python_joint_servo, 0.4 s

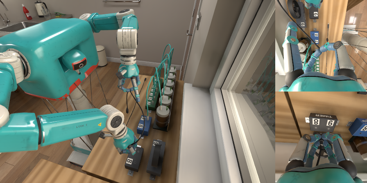R joints 81 64 -98 103 76 -54 11, 504 -291 110, 26 3 -97, 61 77 18, 7, tips 0 -10 123, 10 0 123, 0 11 123, -10 0 122. L joints 103 11 -75 65 102 -78 119, 453 -126 286, 4 -22 -97, -71 -69 13, 0, tips 0 6 111, 78 0 121, 0 -7 111, -83 0 119. Torso joints 474. Base. Camera 628 -539 672, -24 72 -66, 96 29 -4
right.servo_j([1.416, 1.119, -1.703, 1.795, 1.334, -0.936, 0.186])
right.gripper.move(0.007)
right.move_thumb(0.000, -0.010, 0.123)
right.move_index(0.010, 0.000, 0.123)
right.move_middle(0.000, 0.011, 0.123)
right.move_ring(-0.010, 0.000, 0.122)
left.servo_j([1.801, 0.186, -1.310, 1.133, 1.772, -1.358, 2.084])
left.gripper.move(0.000)
left.move_thumb(0.000, 0.006, 0.111)
left.move_index(0.078, 0.000, 0.121)
left.move_middle(0.000, -0.007, 0.111)
left.move_ring(-0.083, 0.000, 0.119)
torso.move(0.474)
base.move(0.000, 0.000, 0.000)

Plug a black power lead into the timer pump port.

right.servo_j([1.368, 1.084, -1.711, 1.667, 1.386, -0.899, 0.071])
right.gripper.move(0.000)
right.move_thumb(0.000, 0.006, 0.114)
right.move_index(-0.011, 0.000, 0.109)
right.move_middle(0.000, -0.012, 0.108)
right.move_ring(0.009, 0.000, 0.110)
left.servo_j([1.794, 0.173, -1.353, 1.118, 1.782, -1.291, 2.096])
left.move_thumb(0.000, -0.002, 0.105)
left.move_middle(0.000, 0.004, 0.102)
left.move_ring(-0.085, 0.000, 0.117)
torso.move(0.472)
